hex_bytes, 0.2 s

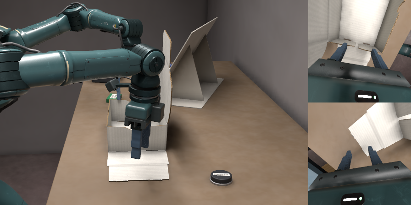R -32 414 933, -8 100 5, 29 -3 96, 50. L -69 413 1332, 1 98 -19, -100 0 -7, 73. Base. Camera 500, 0 31 95, 100 0 0

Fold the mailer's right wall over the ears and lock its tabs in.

6B66EA90F8AB75D5608C4800800800800800800548800800800
